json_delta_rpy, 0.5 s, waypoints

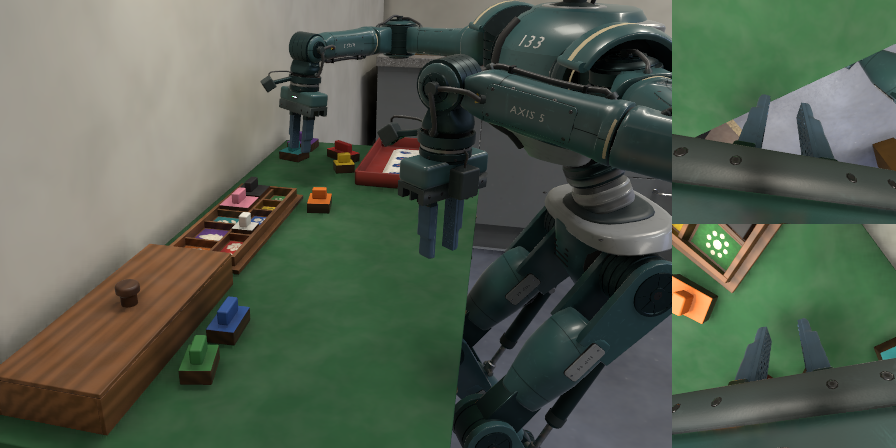R 475 -294 97, 10 4 -99, 56 -83 2, 31. L 329 329 140, 0 -1 -100, -87 -50 1, 31. Base. Camera 547 1057 490, -10 -91 -40, -99 11 0

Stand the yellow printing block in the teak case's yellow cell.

{"right": {"position": {"x": -112.7, "y": -97.5, "z": -29.8}, "rotation": {"roll": 3.7, "pitch": -2.6, "yaw": -30.1}}, "left": {"position": {"x": -0.1, "y": 0.0, "z": 0.1}}, "base": {"forward": -0.2, "left": 0.0, "turn_left": 0.0}}
